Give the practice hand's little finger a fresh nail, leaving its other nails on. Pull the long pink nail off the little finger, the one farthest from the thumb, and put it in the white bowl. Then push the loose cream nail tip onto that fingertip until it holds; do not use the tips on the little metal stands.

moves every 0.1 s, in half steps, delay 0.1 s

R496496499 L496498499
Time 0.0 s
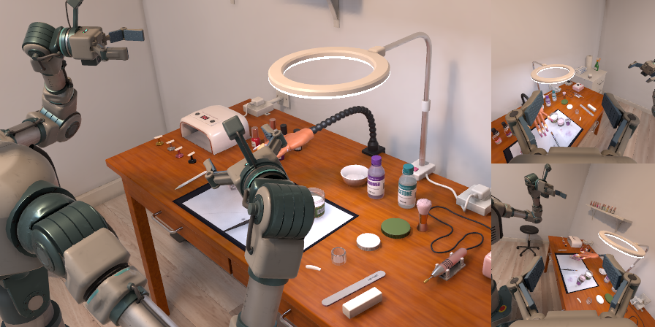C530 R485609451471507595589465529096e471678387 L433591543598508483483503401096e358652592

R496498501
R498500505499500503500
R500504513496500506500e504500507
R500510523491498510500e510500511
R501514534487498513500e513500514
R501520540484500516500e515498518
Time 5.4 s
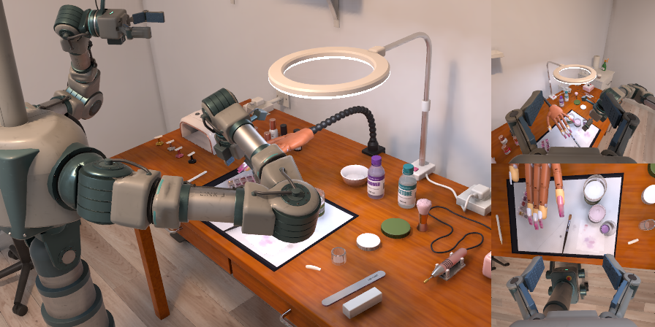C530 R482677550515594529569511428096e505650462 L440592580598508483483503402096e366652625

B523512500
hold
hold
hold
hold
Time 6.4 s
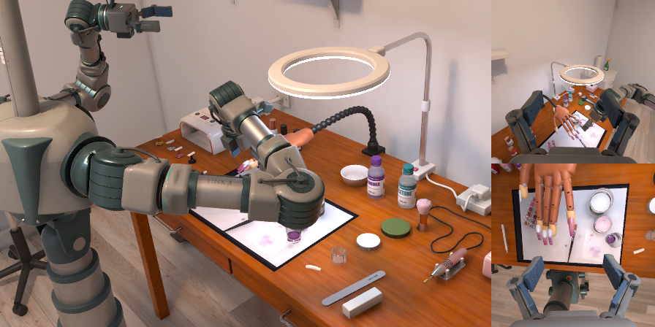C530 R485677557515594530568512428096e508650472 L443591587598508483482503402096e369652636

hold
R504500505500500500460
R511504513500498500460
R515510520500496500460
R519512523500496500460
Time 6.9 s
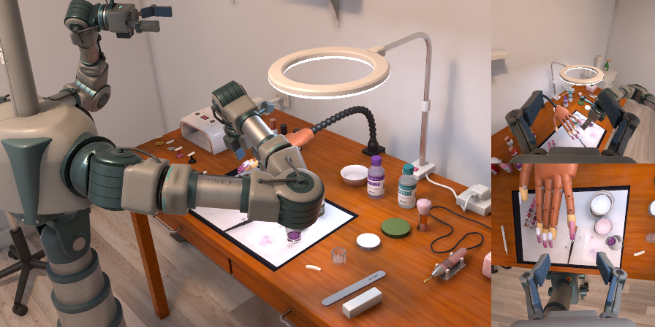C530 R487679559515594530569512428068e508650473 L443591587598508483483503402096e369652636

R517510519502498499465
R512510515501498497500
R506510511
R503510508500500500500
R501508504
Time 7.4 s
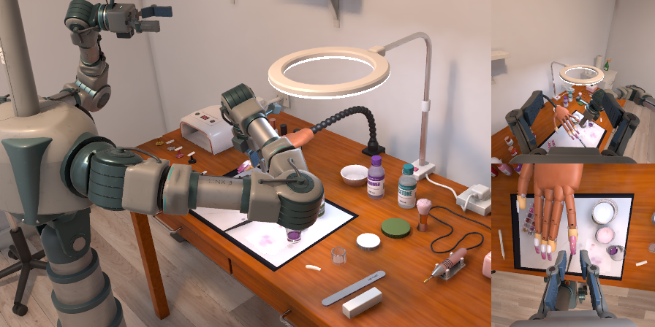C530 R490682564515594530570511430023e508652475 L443591587598508483483503402096e369652636

R501504502
R499500503
R498498501
hold
hold
hold
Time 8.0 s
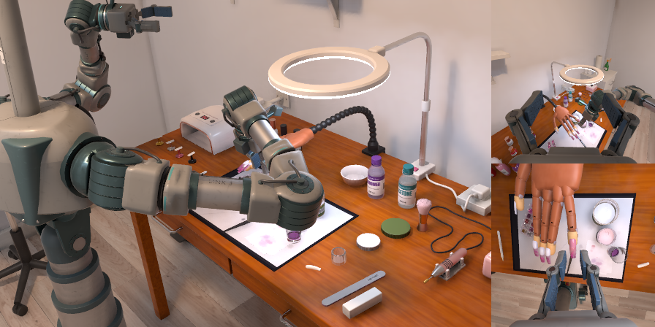C530 R491684565514594530570512430023e508653475 L443591587598508483482503402096e369652636

R498500501500500500491
R498504501500500500476
R498502501
hold
hold
hold
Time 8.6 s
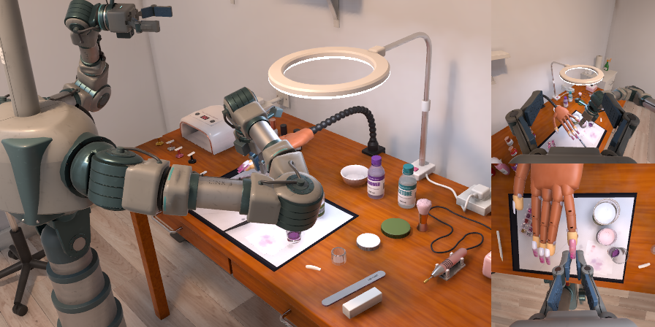C530 R491685565514594530570512430009e508654475 L443591587598508483482503402096e369652636

R497496497
R494498496
R491498492
R489496491
R488496489
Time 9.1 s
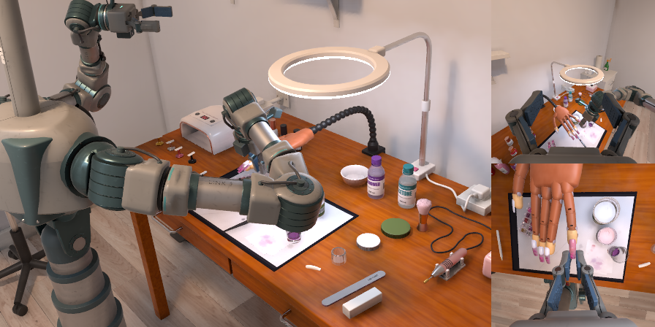C530 R491685564514594530570512430009e508654475 L443591587598508483482503402096e369652636

R488498489
R486498490
R486498490
R489498491
R491498492
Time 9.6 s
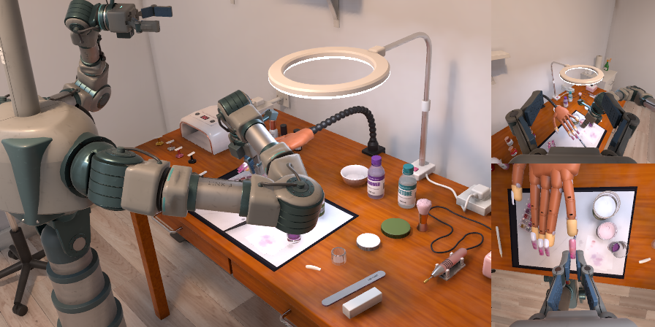C530 R488685561514594530570512430009e508654473 L443591587598508483482503402096e369652636

R494498496
hold
R497496499
hold
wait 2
R505500490501498497500
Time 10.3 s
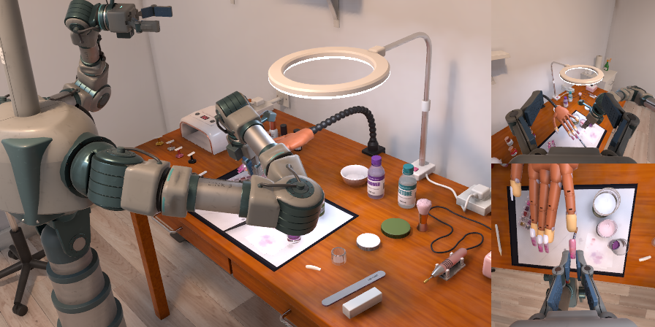C530 R487685560514594530570512430009e507654472 L443591587598508483482503402096e369652636

R514504480502498495500
R528508469504498492500
R543514460502496489500
R566522465506494485500
R583528476507494483500
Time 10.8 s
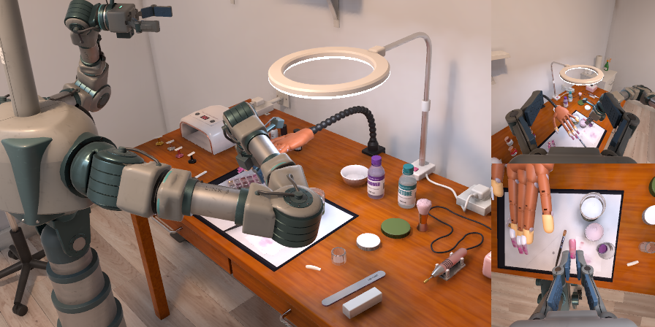C530 R495688553520592533573508432009e506653462 L443591587598508483482503402096e369652636

R594530495507494483500
R597528517507494483500
R589522543507494485500e504512524
R578514560506496487500e510516547
R564506569506498492500
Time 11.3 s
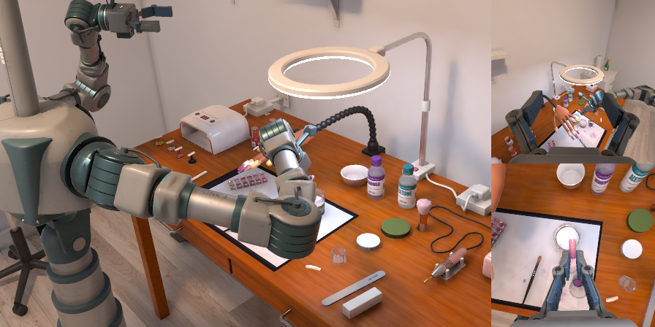C530 R520696558530587540577502437009e504653455 L444591587598508483483503402096e369652636

R551502567504498494500
R539498558
R531498546502500495500
R521498535
R513496525
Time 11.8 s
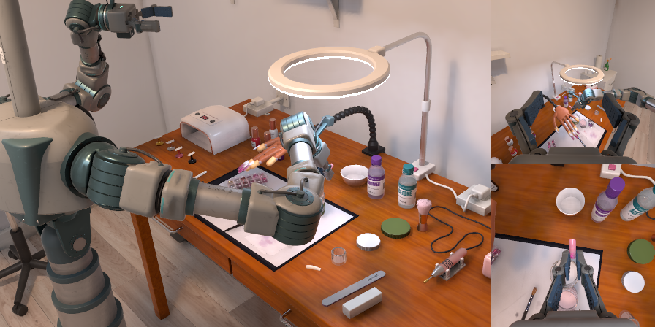C530 R533698572533585542578500438009e506657469 L443591587598508483483503402096e369652636

R505494515501500497500
R501496508
hold
R498496501
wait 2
R503500509
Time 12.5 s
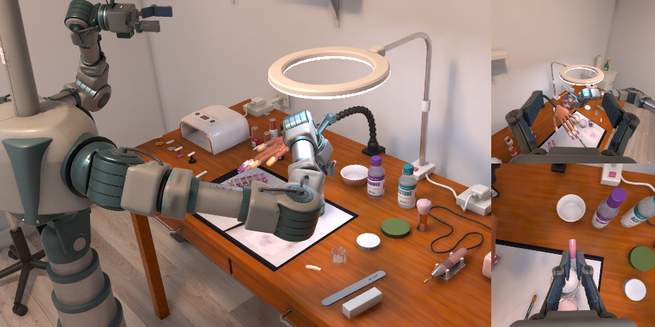C530 R535698576534584542578500438009e506658473 L444591587598508483483503402096e369652636

R511506519
R522514533
R530518545
R539524558
R546530567
